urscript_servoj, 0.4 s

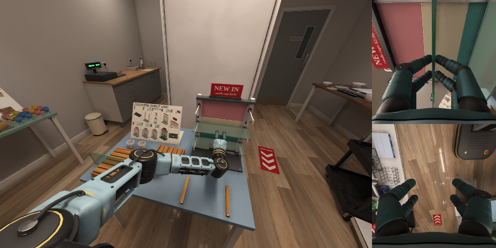R joints 97 133 -85 130 93 -101 -93, 201 -501 984, 0 0 -100, 0 100 0, 68, tips 19 -42 131, 19 42 131, -19 42 131, -19 -42 131. L joints 65 21 -90 74 -30 -71 107, 713 136 983, 97 24 7, 7 2 -100, 1, tips 19 8 130, 19 -9 131, -19 -9 131, -19 8 130. Torso joints 678. Base. Head 28 32. Camera 131 40 1400, 75 40 -53, 47 -88 0
servoj([1.6938, 2.3294, -1.4883, 2.2688, 1.6180, -1.7573, -1.6276]) # right
rq_move(100) # right
set_thumb([0.019, -0.042, 0.131]) # right
set_index([0.019, 0.042, 0.131]) # right
set_middle([-0.019, 0.042, 0.131]) # right
set_ring([-0.019, -0.042, 0.131]) # right
servoj([1.1391, 0.3707, -1.5722, 1.2923, -0.5197, -1.2434, 1.8704]) # left
rq_move(253) # left
set_thumb([0.019, 0.008, 0.130]) # left
set_index([0.019, -0.009, 0.131]) # left
set_middle([-0.019, -0.009, 0.131]) # left
set_ring([-0.019, 0.008, 0.130]) # left
set_torso([0.678])
set_base([0.000, 0.000, 0.0000])
set_head([0.4892, 0.5584])

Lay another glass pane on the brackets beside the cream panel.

rq_move(99) # right
set_index([0.019, 0.043, 0.131]) # right
set_middle([-0.019, 0.043, 0.131]) # right
set_ring([-0.019, -0.043, 0.131]) # right
servoj([1.1389, 0.3707, -1.5721, 1.2929, -0.5185, -1.2435, 1.8691]) # left
rq_move(207) # left
set_thumb([0.019, 0.018, 0.131]) # left
set_index([0.019, -0.019, 0.131]) # left
set_middle([-0.019, -0.020, 0.131]) # left
set_ring([-0.019, 0.019, 0.131]) # left
set_base([0.000, 0.000, -0.0001])
